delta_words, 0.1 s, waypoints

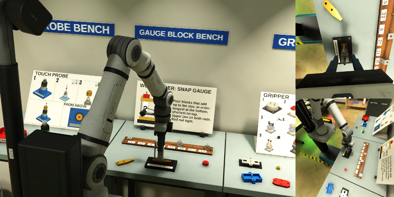R 80 753 1438, 0 100 0, 22 0 98, 42. Camera 847, 1 35 94, 100 -3 0

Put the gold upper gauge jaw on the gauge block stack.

R left 7 up 48 tipaway 0
